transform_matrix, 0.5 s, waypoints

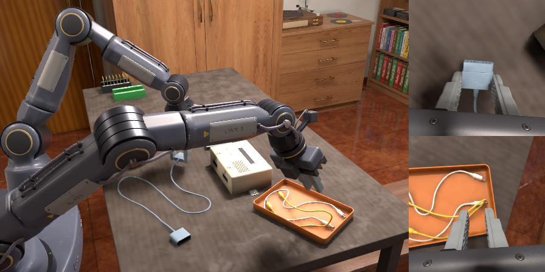R 748 -157 124, 49 3 -87, 49 -84 24, 20. L 482 189 44, -1 0 -100, 77 -64 0, 37. Camera 353 -879 689, 17 86 -47, 98 -21 -4
right matrix: 0.721 0.488 0.492 0.748 0.544 -0.838 0.033 -0.157 0.428 0.244 -0.870 0.124; gripper: 0.020
left matrix: 0.640 0.768 -0.006 0.482 0.768 -0.640 0.001 0.189 -0.003 -0.005 -1.000 0.044; gripper: 0.037

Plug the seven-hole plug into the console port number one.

right matrix: 0.721 0.488 0.492 0.748 0.544 -0.838 0.033 -0.157 0.429 0.244 -0.870 0.124
left matrix: 0.951 0.309 -0.001 0.517 0.309 -0.951 -0.002 0.152 -0.002 0.002 -1.000 0.041; gripper: 0.027
